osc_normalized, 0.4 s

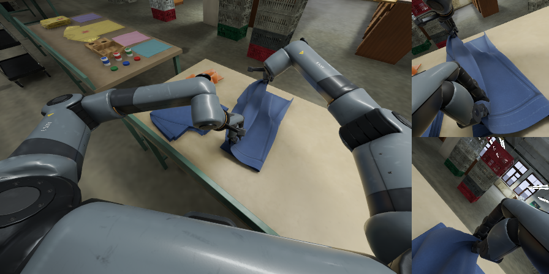R 817 -179 896, 29 -12 -95, 93 -18 31, 0, tips 16 32 124, 24 48 124, 6 49 125, -13 48 121. L 432 -53 879, -10 -27 -96, -93 37 -1, 0, tips 16 -33 122, 23 -47 124, 6 -46 124, -13 -48 121. Base. Head 10 55. Camera 121 12 1304, 57 10 -82, 17 -99 0

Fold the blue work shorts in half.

[0.124, 0.184, -0.178, -0.065, -0.075, 0.001, 1.00, 0.000, 0.000, 0.000, 0.000, 0.000, 0.000, 0.000, 0.000, 0.000, 0.000, 0.000, 0.000, 0.059, 0.136, -0.103, -0.214, 0.095, -0.080, 1.00, 0.000, 0.000, 0.000, 0.000, 0.000, 0.000, 0.000, 0.000, 0.000, 0.000, 0.000, 0.000, 0.000, 0.000, 0.000, 0.000, 0.000]
